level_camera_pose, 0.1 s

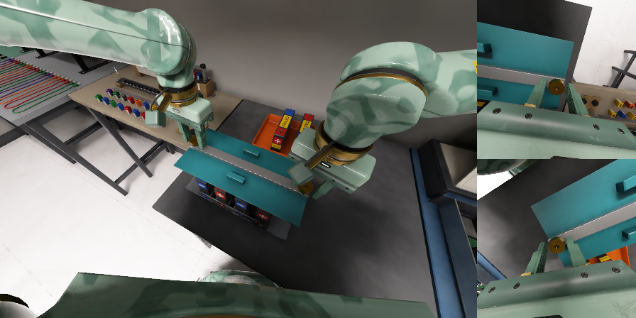R 144 303 157, 0 100 0, -77 0 63, 39. L -114 303 290, -1 100 0, -87 -1 50, 39. Base. Head 4 53. Camera 453, 0 80 60, 100 0 0
R536576289500600500423500563039 L472576323499600500413499550039 B500500500 E500500

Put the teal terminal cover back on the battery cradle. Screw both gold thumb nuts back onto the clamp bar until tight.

R536576289500600500402500522039 L472576323499600501400499509039
